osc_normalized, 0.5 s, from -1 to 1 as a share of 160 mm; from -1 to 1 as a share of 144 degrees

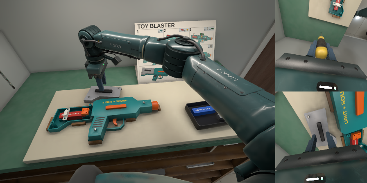R 578 -25 84, 0 0 -100, -93 37 0, 33. L 586 277 300, 1 0 -100, -98 21 -1, 29. Base. Head -19 43. Camera 108 -27 459, 69 -24 -68, -33 -95 0

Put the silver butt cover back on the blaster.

[-0.002, 0.007, -0.138, 0.000, 0.000, 0.000, 0.40, 0.000, 0.000, 0.000, 0.000, 0.000, 0.000, 0.99, 0.000, 0.000, 0.000, 0.000, 0.000]
